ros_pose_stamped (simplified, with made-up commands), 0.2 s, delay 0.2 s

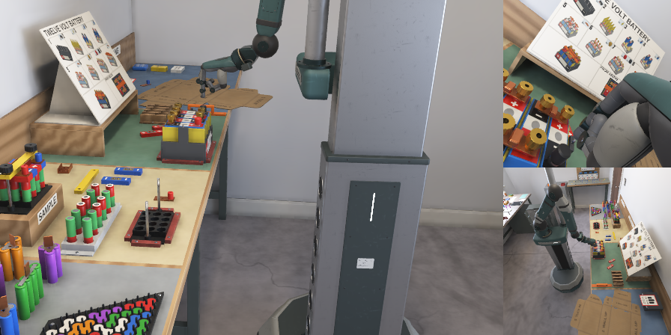R 150 467 985, 2 33 -94, 29 90 32, 0, tips 22 44 81, 17 49 125, 6 44 75. Base. Camera -1536 362 1431, 93 -2 -37, -1 -100 4
pose: {position: {x: 0.1503, y: 0.4670, z: 0.9848}, orientation: {x: -0.147, y: -0.975, z: -0.166, w: 0.017}}
gripper: {position: 0.0000}
thumb: {thumb_x: 0.0216, thumb_y: 0.0444, thumb_z: 0.0805}
index: {index_x: 0.0174, index_y: 0.0494, index_z: 0.1250}
middle: {middle_x: 0.0058, middle_y: 0.0435, middle_z: 0.0748}
base: {forward: 0.0000, left: 0.0000, turn_left: 0.000}

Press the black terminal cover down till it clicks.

pose: {position: {x: 0.1496, y: 0.4626, z: 0.9765}, orientation: {x: -0.147, y: -0.975, z: -0.166, w: 0.017}}
thumb: {thumb_x: 0.0218, thumb_y: 0.0444, thumb_z: 0.0808}
index: {index_x: 0.0169, index_y: 0.0477, index_z: 0.1245}
middle: {middle_x: 0.0062, middle_y: 0.0439, middle_z: 0.0748}
